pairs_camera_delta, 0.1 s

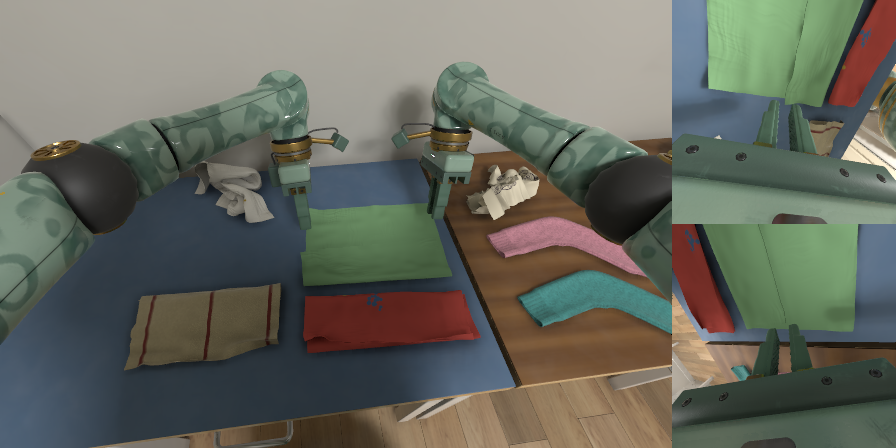R 193 -27 594, -3 89 46, -9 -46 89, 14. L -58 -7 577, 11 88 45, 9 45 -89, 14. Base. Head 0 52. Camera 1292, 0 -62 -79

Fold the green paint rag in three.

R: position x=-1 y=-1 z=+0 rotation rx=+1.0 ry=+0.0 rz=+0.0 | L: position x=+0 y=-1 z=+0 rotation rx=+1.0 ry=+0.2 rz=+0.0 | base forward=+0 left=+0 turn_left=+0.0 | head pan=+0.0 tilt=+0.1
